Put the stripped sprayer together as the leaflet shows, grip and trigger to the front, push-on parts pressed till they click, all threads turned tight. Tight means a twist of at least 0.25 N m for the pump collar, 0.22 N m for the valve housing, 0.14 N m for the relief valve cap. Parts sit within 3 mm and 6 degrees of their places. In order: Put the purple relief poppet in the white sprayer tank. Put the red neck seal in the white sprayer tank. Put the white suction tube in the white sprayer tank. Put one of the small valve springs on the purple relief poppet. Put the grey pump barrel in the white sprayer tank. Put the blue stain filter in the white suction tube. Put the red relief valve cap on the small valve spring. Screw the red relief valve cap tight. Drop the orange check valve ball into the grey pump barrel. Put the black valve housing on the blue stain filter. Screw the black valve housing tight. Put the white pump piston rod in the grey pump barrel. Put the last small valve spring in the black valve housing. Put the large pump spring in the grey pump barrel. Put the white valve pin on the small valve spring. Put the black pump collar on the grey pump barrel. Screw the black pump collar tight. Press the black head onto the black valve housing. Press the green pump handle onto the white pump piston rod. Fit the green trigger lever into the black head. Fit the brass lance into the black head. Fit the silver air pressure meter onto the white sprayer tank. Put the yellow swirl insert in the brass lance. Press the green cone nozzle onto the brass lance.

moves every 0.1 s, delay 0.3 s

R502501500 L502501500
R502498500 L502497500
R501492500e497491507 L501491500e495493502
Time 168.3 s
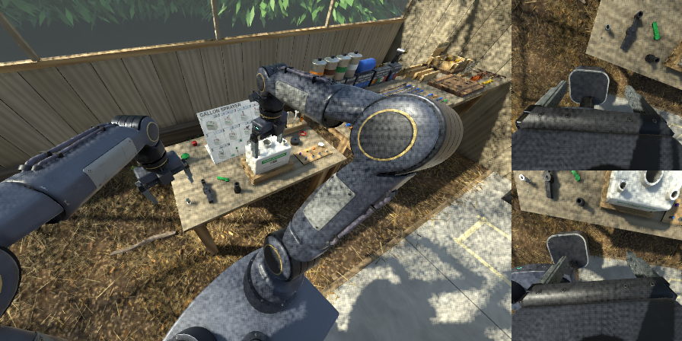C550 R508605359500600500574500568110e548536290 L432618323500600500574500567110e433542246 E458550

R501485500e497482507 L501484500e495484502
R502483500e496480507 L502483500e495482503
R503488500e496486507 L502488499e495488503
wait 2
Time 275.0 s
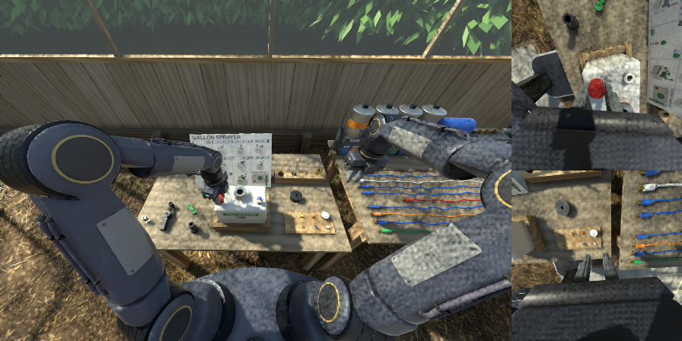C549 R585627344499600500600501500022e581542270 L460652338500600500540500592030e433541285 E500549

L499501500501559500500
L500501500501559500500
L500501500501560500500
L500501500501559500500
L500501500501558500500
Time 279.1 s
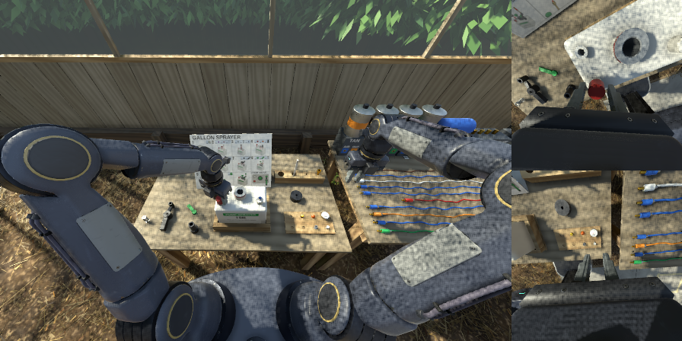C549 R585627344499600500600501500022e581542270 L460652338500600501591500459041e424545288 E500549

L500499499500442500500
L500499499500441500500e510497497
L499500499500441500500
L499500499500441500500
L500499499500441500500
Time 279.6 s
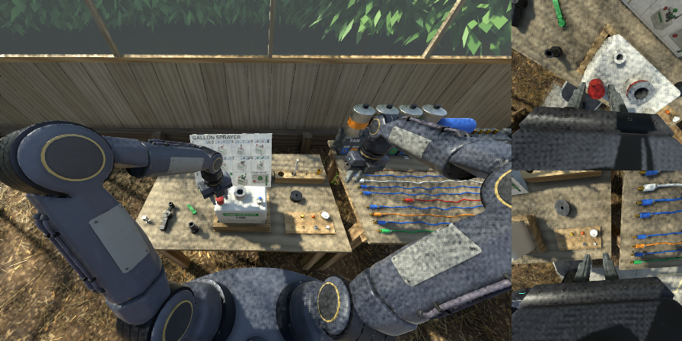C549 R585627344499600500600501500022e581542270 L460652338500600500580500560041e430542286 E500549

L500499499500446499460
L499500500500466499500
L499500499500486500500
hold
hold
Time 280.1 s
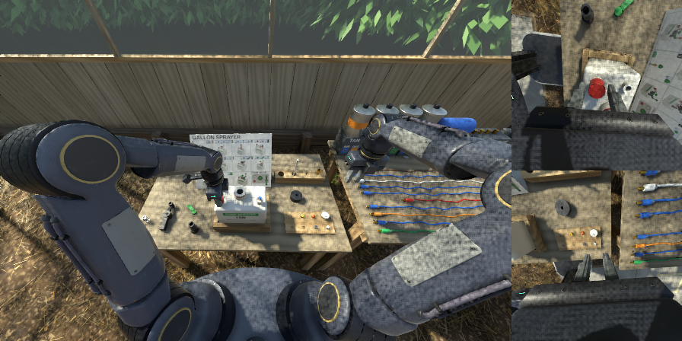C549 R585627344499600500600501500022e581542270 L460652338501600500487500599041e437540285 E500549

hold
L500499499500505500500
L500500499501524500500
L500500499501545500500
L499500499501556500500
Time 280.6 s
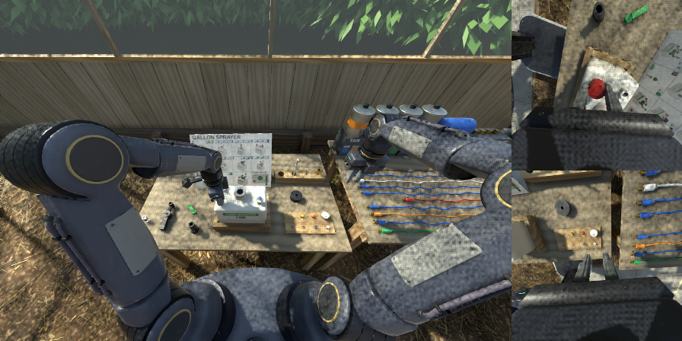C549 R585627344499600500600501500022e581542270 L460652338501600500476500597030e438540285 E500549

L499500499501559500500
L499500499501559500500
L499500500501558500500
L500500500501559500500
L500500499501558500500
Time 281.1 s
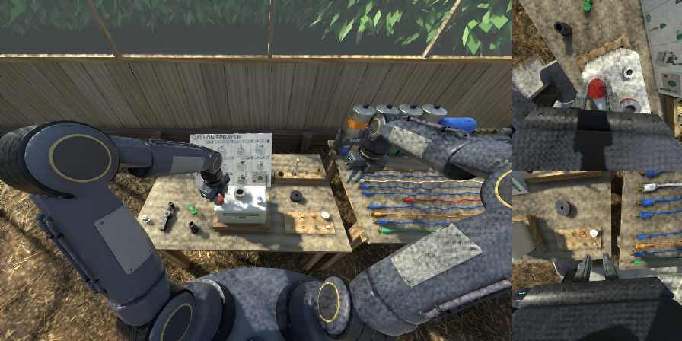C549 R585627344499600500600501500022e581542270 L460652338501600500558500581030e432541286 E500549

L500500499501558500500e485506504
L500500499501558499500
L500500499501559499500
L500500499501559499500
L500500499501559499500
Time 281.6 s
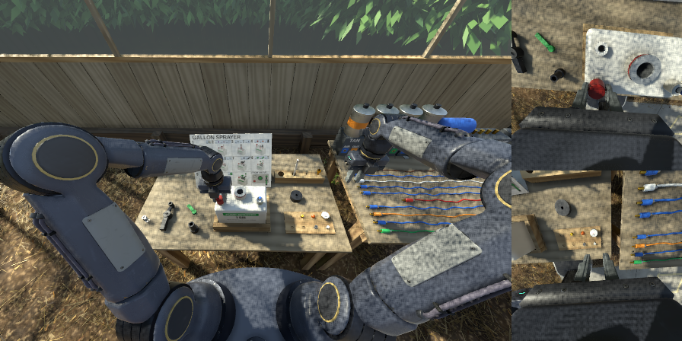C549 R585627344499600500600501500022e581542270 L460652338500600500599500488030e426544288 E500549

L500500499501560500500
L500500499500559500500
L500500499500559500500
L500500500501559500500
L500499499501559500500
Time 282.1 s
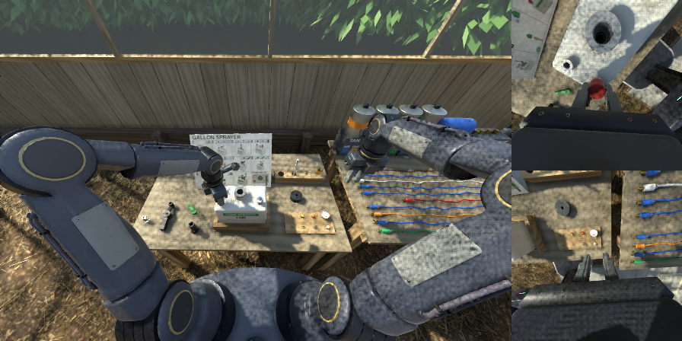C549 R585627344499600500600501500022e581542270 L460653338500600500537500407030e420547289 E500549

L500499499500561500500
L499500499500561500500e485511506
L499500499501560500500
L499500499501556500500
L500500498501537500500
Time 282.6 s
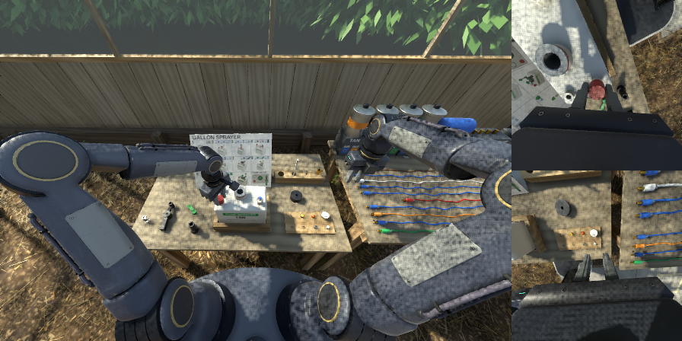C549 R585627344499600500600501500022e581542270 L460653338500600500437500422031e414551291 E500549

L500500499
L500500499500504500500
hold
hold
L500500499500501500511
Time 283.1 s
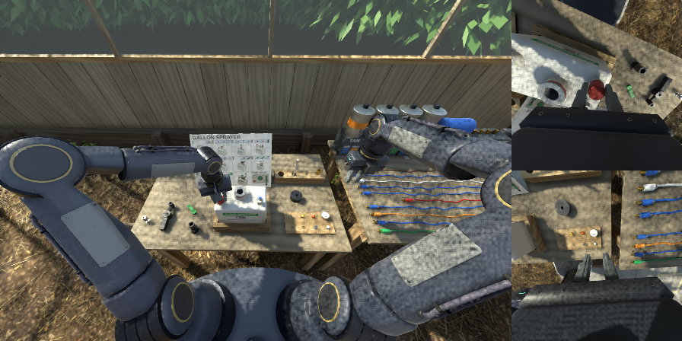C549 R585627344499600500600501500022e581542270 L460653338500600500403500474030e409554293 E500549

hold
hold
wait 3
R494520499500486500519 L496487499500496500500
R487542498500472500500 L490475500500489500500
R484553498500466500500 L480475501500476500500
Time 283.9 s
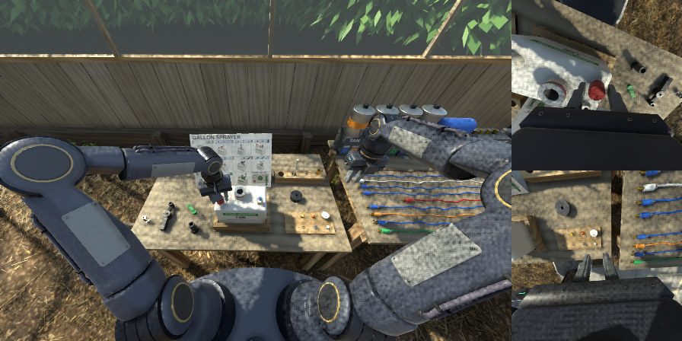C549 R585627344499600500600501500022e581542270 L460653338500600500403500475041e409555293 E500549

R485552498501466500500 L470483501500465500500
R485552498501466500500 L464491502500458499500
R485550498500467500500 L464497502500457499500
R484551499500466500500 L464502502500457500500
R485550499501467500500 L465505502500458500500
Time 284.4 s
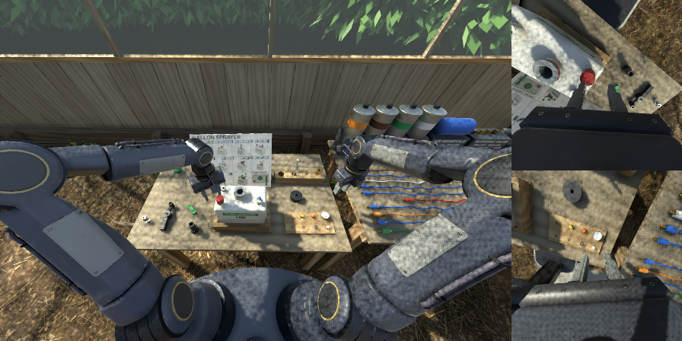C549 R580647343499600500590501543037e583545278 L453644338500600500416500446041e408549284 E500549

R485551498501467500500 L465507502500458500500
R486549498501469500500 L465507502499458500500
R488541498501477500500 L465507503499458500500
R491531498500487500500 L464507502500458500500
R494518499500495499500 L464507501500457500500
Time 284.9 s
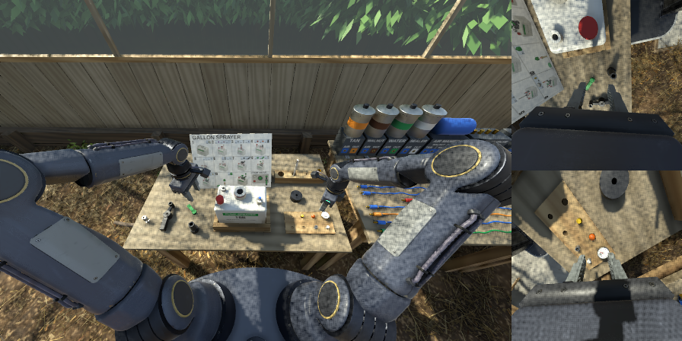C549 R572675343500600500548501588041e587557294 L434646340501600501479501402041e407547277 E500549

R498507500 L465507502500457500500e494504501
L465507502500457500500
L464507502500457501500
R500499499 L465507502500458500500
L466507502500459500500
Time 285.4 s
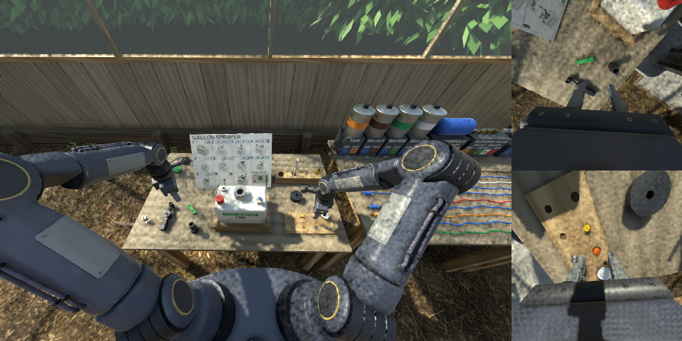C549 R567689342500600500527500596041e587565303 L415649342501600500554500416041e406547276 E500549

L465507502500458500500
L468506502500461500500
L480504501500475500500
L492501500
hold
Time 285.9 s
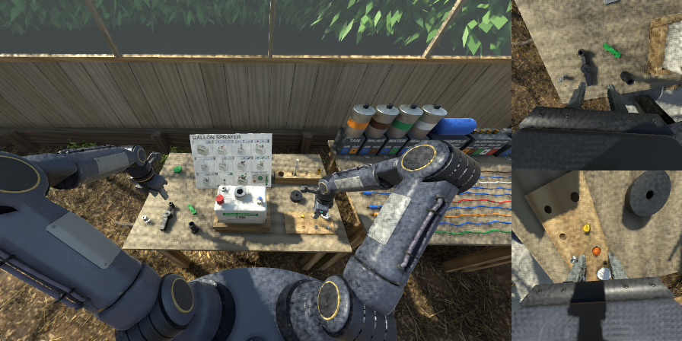C549 R567689342500600500527500596041e587565303 L396654343501600501598499479041e404550279 E500549

hold
hold
hold
L501499499
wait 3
R500511499
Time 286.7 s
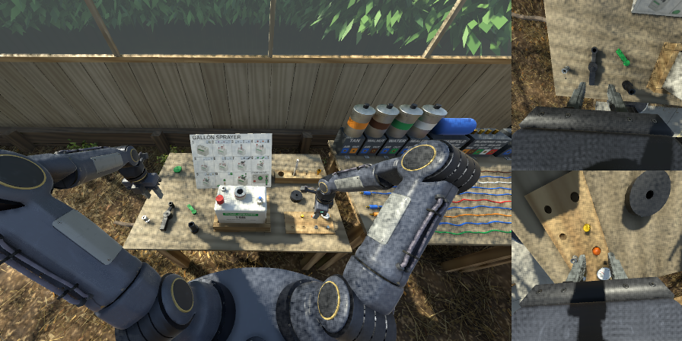C549 R567689342500600500527500596041e587565303 L391655344501600501600499500041e403551280 E500549

R500521499501500501500
R500521499
R501515499
hold
R500502499
hold
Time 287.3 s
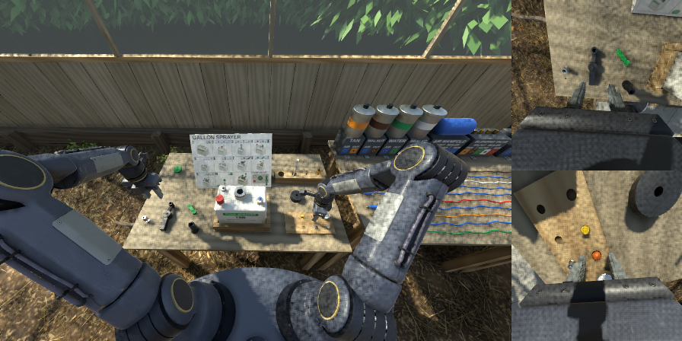C549 R567695342499600500527500596041e587569307 L391655344501600501600499500041e403551280 E500549

R500500499500500500473
R500499499
R500499499
hold
hold
hold
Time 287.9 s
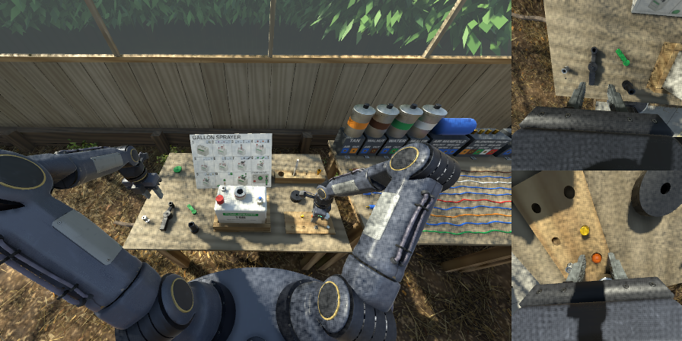C549 R568697342500600500527500596037e586571308 L391655344501600501600499500041e403551280 E500549

hold
R500500499500500500495
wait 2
R495489500500502500500e500495496
R488477501500505500500e496487492
R475468502500510500500e486480492
R463465503500516500500e478478494
R457463504500518500500
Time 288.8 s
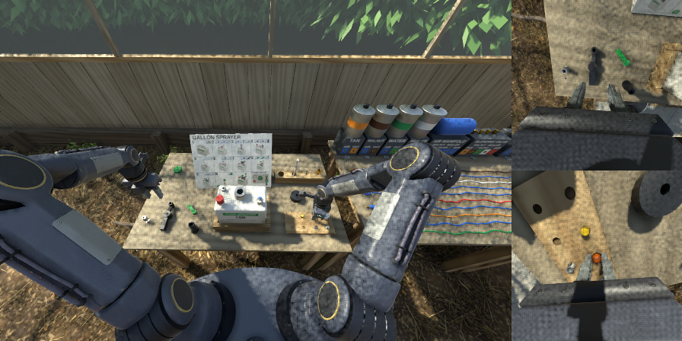C549 R567696342500600500528500596017e586570307 L391655344501600501600499500041e403551280 E500549

R456462504500519500500
R455462505500519500500
R456463505500519501500
R456462504500519501500 L501499499
R457463504500519501500
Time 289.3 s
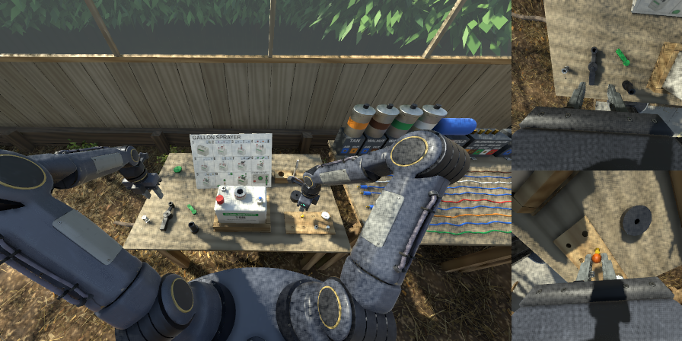C549 R548678344500600501553499585017e575558303 L391655344501600501600499500041e403551280 E500549

R456463504500519500500
R455463505500519500500
R453466505500520500500
R452471505500521501500
R448478505500522501500
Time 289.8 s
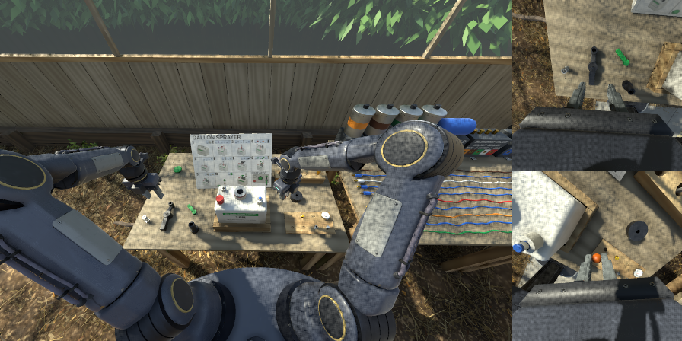C549 R525658347500600501579500561017e563550299 L391655344501600501600499500041e403551280 E500549

R447485505500523501500
R448493505500523500500
R453498505500521500500
R464503504501517500500
R474506503501513501500
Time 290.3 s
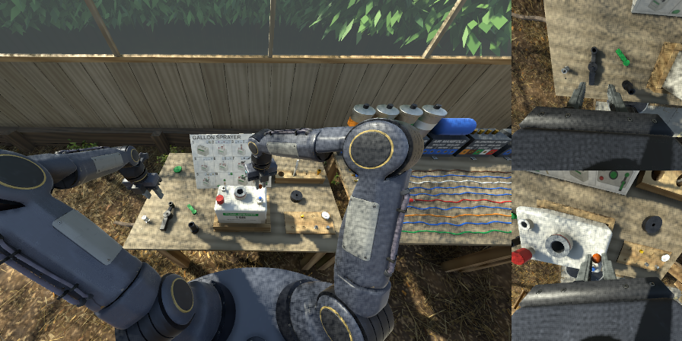C549 R498645350500600500596500527017e547549300 L391655344501600501600499500041e404551280 E500549

R486506501500507501500
R495503500
hold
R501499499
hold
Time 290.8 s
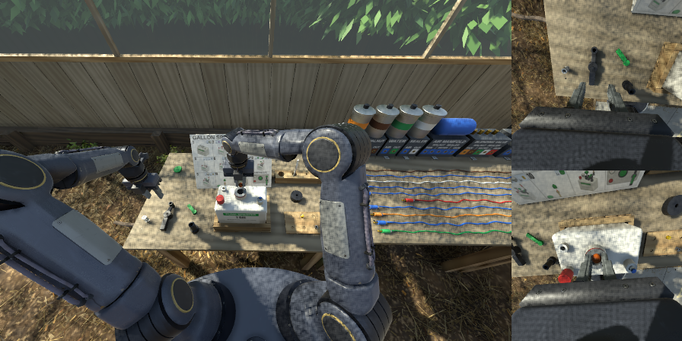C549 R481646352500600500600500499017e533553304 L392655344501600501600499500041e404551280 E500549

R501499499
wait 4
R502499499
hold
hold
hold
R501501495
R501503491
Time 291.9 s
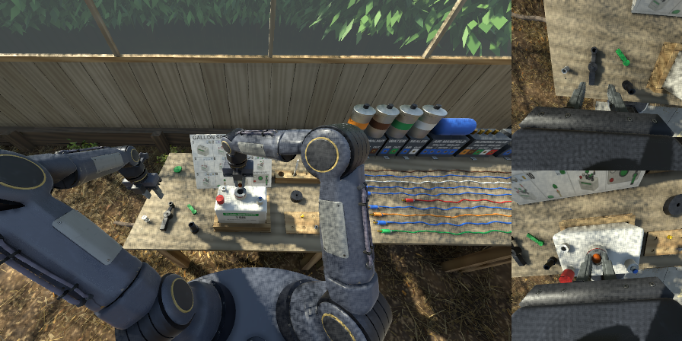C549 R481646352500600500600500499017e532554304 L391655344501600501600499500041e404551280 E500549

R501504489
R501503490
R501503493
R501503497
R501503498
R501503499
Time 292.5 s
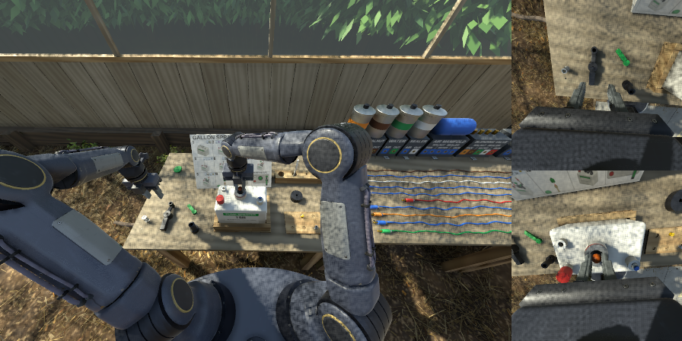C549 R481648349500600500600500499017e533552302 L391655344501600501600499500041e404551280 E500549

R501504499
R501504499
hold
hold
hold
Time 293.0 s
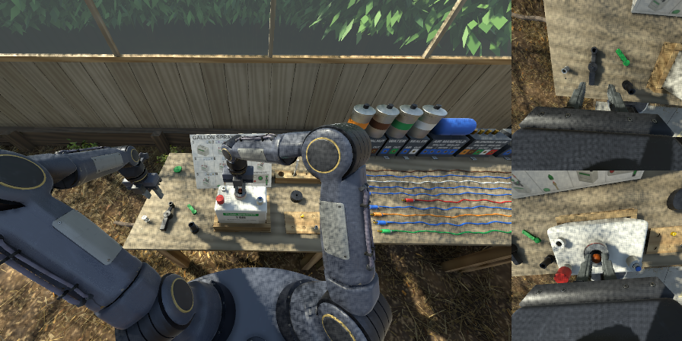C549 R481650348500600500600500499017e532553303 L391655344501600501600499500041e404551280 E500549

R501499499501500500512
hold
hold
hold
hold
hold
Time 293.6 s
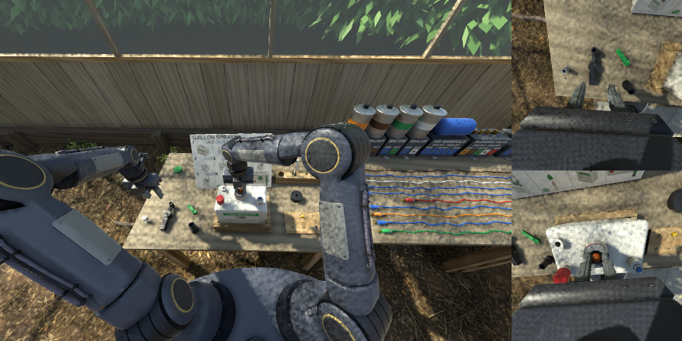C549 R481651348500600501600500499027e532553303 L392655344501600501600499500041e404551280 E500549

R520490499 L518512490500500500518
R539482498 L536525481
R553484497500500500500 L546530477500501500500
R554494496e536491490 L543530478
R555501497 L543531478500501500500
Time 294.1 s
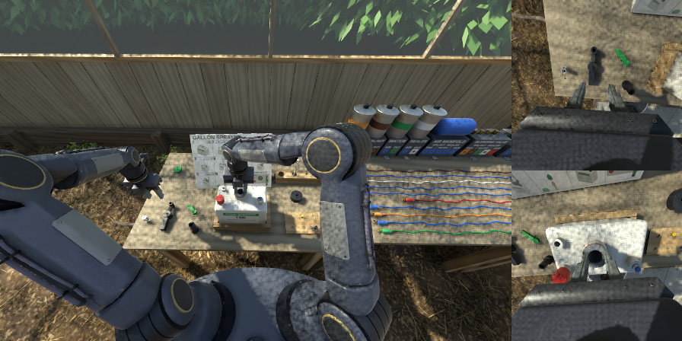C549 R483649348500600501600500499029e534552302 L394657342501600500600499500041e405550280 E500549

R555505498 L542530478
R557505498 L537525480
R556505497499499500500 L527519485
R557505497 L517511491
R555506497 L507504496
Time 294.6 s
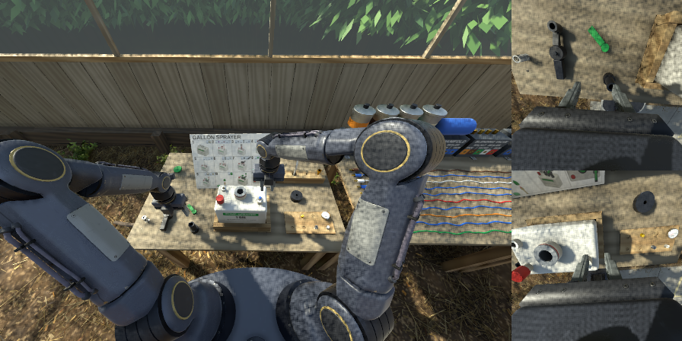C549 R511646347500600501600500499029e553545295 L417673331501600500600499499059e409550286 E500549

R555505497
R554505497
R555505498
R555506497
R555505497
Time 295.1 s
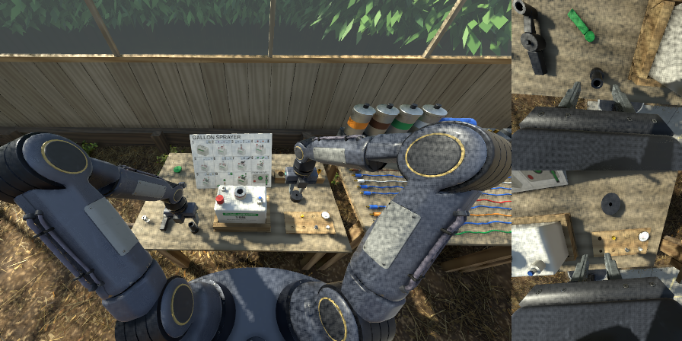C549 R540650346500600500600500500029e567544288 L424679327501600500600499499059e412552291 E500549

R556505497
R556505498
R553505498500499499500
R532503498
hold
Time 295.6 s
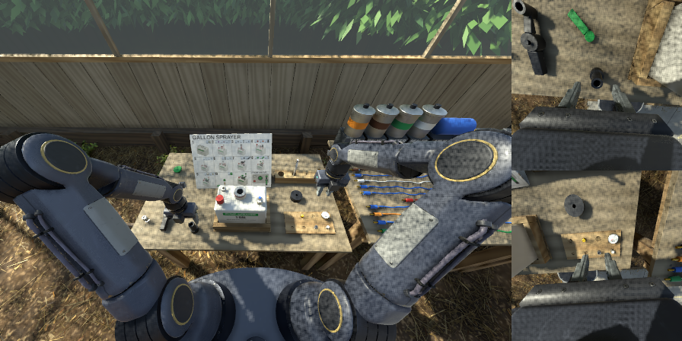C549 R570653345500600500600500500029e576545284 L424679327501600500600499499059e412552291 E500549

hold
hold
hold
hold
hold
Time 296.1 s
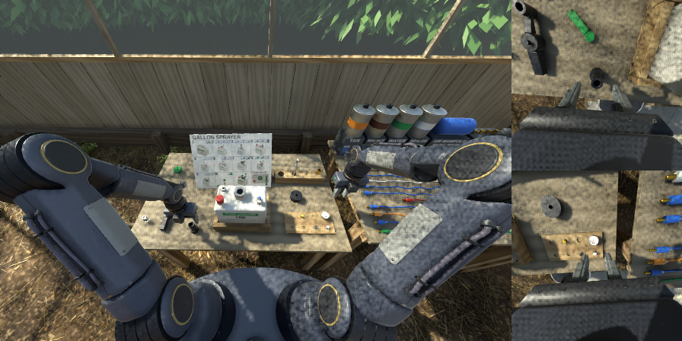C549 R584654345500600500600500501029e580547283 L424679327501600500600499499059e412552291 E500549

R499499500
hold
R499500499
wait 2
L501511498
L502522498500501501500
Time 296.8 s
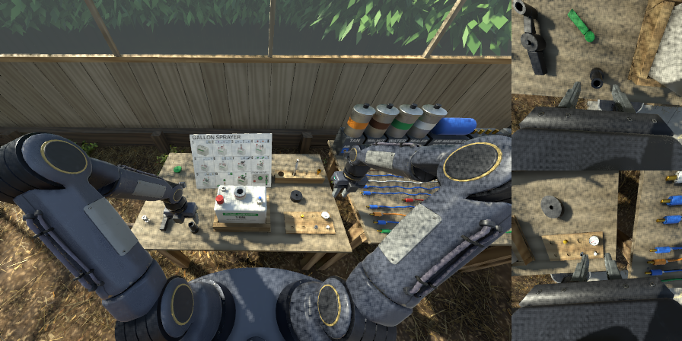C549 R584654345500600500600500501029e580547284 L424679327501600500600499499059e412552291 E500549

L501527498
L500526499e501518523
L500526499
L500525499
L500521499
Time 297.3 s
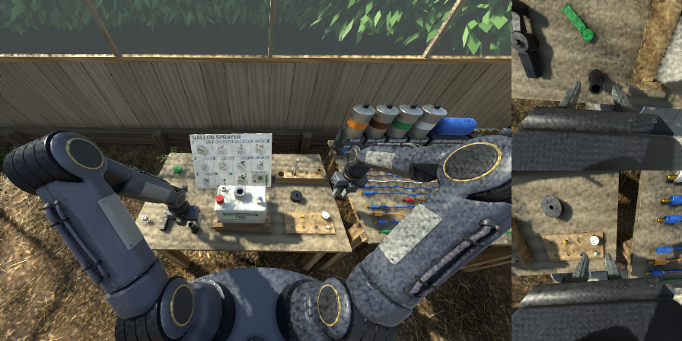C549 R584654345500600500600500501029e580547284 L425686326500600500600500498059e413556298 E500549

L500515499
L500507499
hold
hold
L500499500500500500460
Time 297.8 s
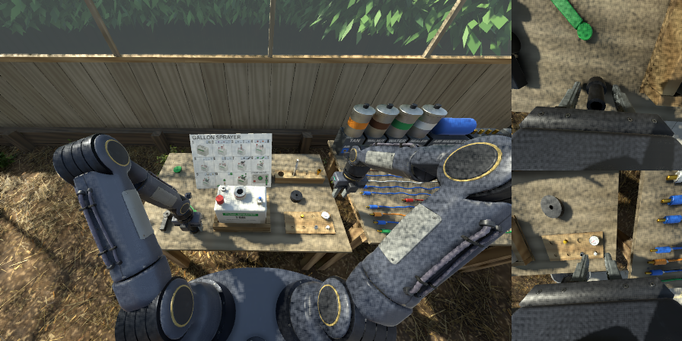C549 R584654345500600500600500501029e580547284 L425699326500600500600500498059e415564308 E500549

L500500500500500500460
L500500499500500500460
hold
L500499499500500500460
L500499499500500500463
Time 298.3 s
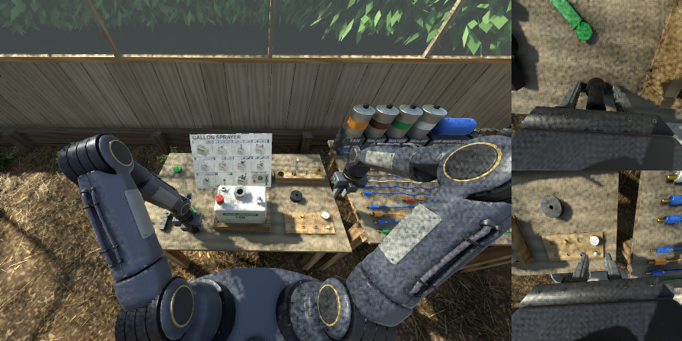C549 R584654345500600500600500501029e580547284 L425699326500600500600500498058e415565308 E500549

hold
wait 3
L504484501500497500500
L509467501500494500500
L513454501500491500500
R500499499 L516451501500489500500
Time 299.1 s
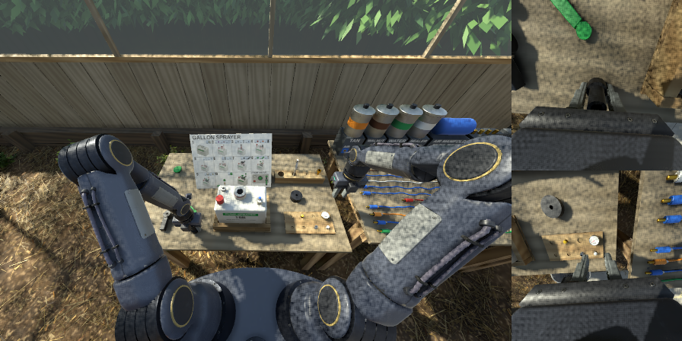C549 R584654345500600500600500501029e580547284 L425699326500600500600500499036e415565308 E500549

L518448503500489500500
L518449502500489499500
L519447503500488499500
L520449503500487500500
L522449503500485500500
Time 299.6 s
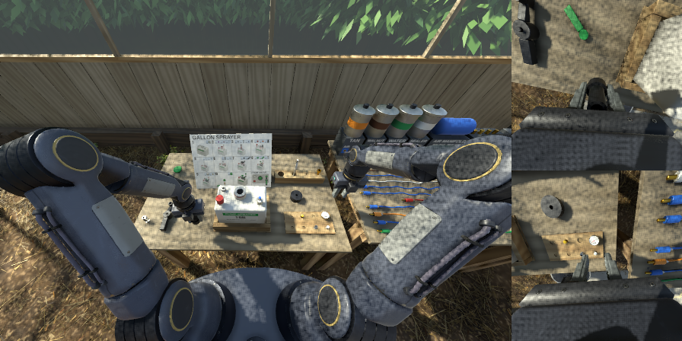C549 R584654345500600500600500501029e580547284 L432674328499600500599500516036e417550292 E500549

L524452503499484500500
L529459505499483500500
L536467507500480500500
L543482507500473500500
L549494508500466499500
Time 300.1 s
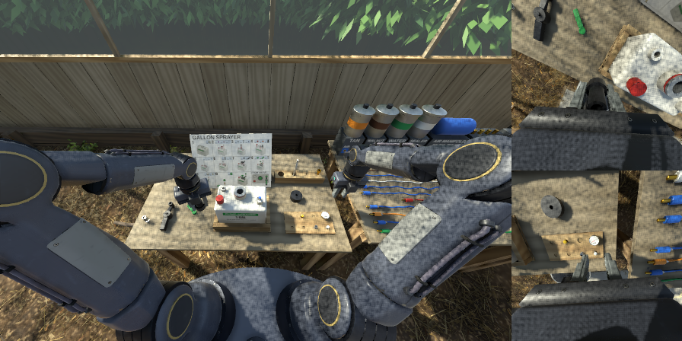C549 R584654345500600500600500501029e580547284 L444647330500600500591500542036e420540274 E500549

L552501509500463499500
L552503509501464500500
L554505509501464500500
L553506508501464499500e535507523
L549507508500466499500
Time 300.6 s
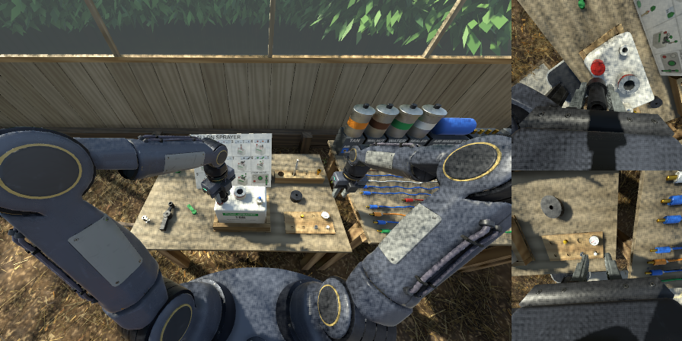C549 R584654345500600500600500501029e580547284 L469641334500600499555501583036e430539279 E500549

L543508507500470499500
L527506504501481500500
L510502501501493500500
hold
hold
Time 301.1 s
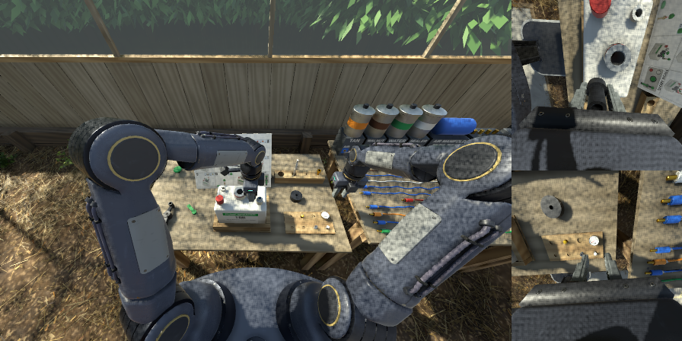C549 R583655345500600500600500501029e580547284 L494645339500600500500500600036e449543290 E500549

hold
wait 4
L498499499
hold
hold
hold
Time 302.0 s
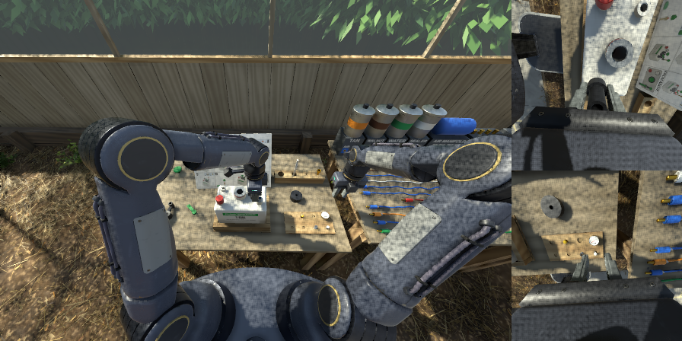C549 R583655345500600500600500501029e580547284 L495646339500600500498500600036e451543291 E500549

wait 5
L504501499
L510503500
L513504500500500499500
L511504500
L506503500
L502502499
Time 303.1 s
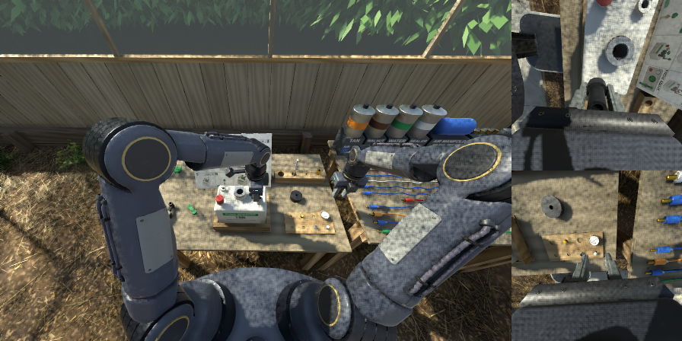C549 R583654345500600500600500501029e580547284 L497646339500600500498500600036e453544292 E500549

L499503499
L499505499
L499507499
L499508499
L499508499
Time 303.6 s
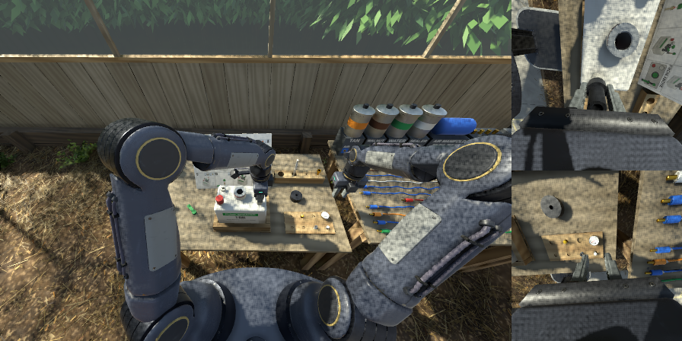C549 R583655345500600500600500501029e580547284 L500648340501600500498500600036e455545293 E500549

L499509499
L499506499
hold
hold
L499501499
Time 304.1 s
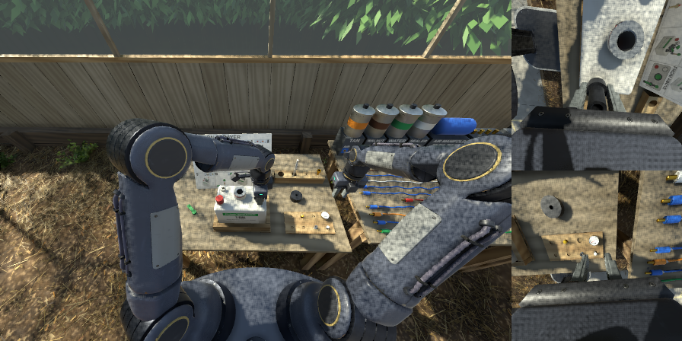C549 R583655345500600500600500501029e580547284 L500653340501600500498500600036e456546295 E500549

L499503499500504500500
L499503499500523500500
L499502499500544500500
L499501499500554500500
L499501499500557500500e483508513
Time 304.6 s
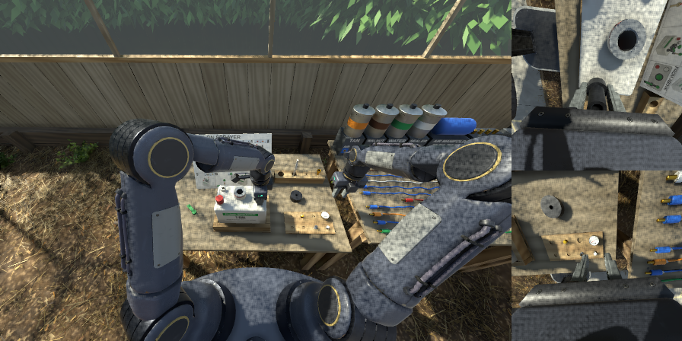C549 R583655345500600500600500501029e580547284 L500654340500600500500500600036e457547296 E500549

L499501499501558500500
L499501499501559500500
L498501499500558500500
L498501499500558500500
L498501499501557500500e485511512
